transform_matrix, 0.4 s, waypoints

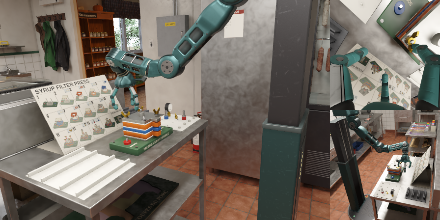R 574 19 131, -2 1 -100, -26 97 1, 102, tips 0 -53 153, 62 36 151, -46 27 152. Base. Camera -231 902 435, 53 -80 -27, -84 -54 -4
matrix: -0.967 -0.255 -0.024 0.574 -0.256 0.967 0.008 0.019 0.021 0.014 -1.000 0.131; gripper: 0.102; thumb: 0.000 -0.053 0.153; index: 0.062 0.036 0.151; middle: -0.046 0.027 0.152
base: 0.000 0.000 0.000

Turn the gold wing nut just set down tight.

matrix: -0.959 -0.282 0.003 0.580 -0.282 0.959 0.002 0.017 -0.004 0.001 -1.000 0.134; gripper: 0.087; thumb: 0.000 -0.048 0.153; index: 0.057 0.033 0.153; middle: -0.037 0.021 0.152
base: 0.000 0.000 -0.002
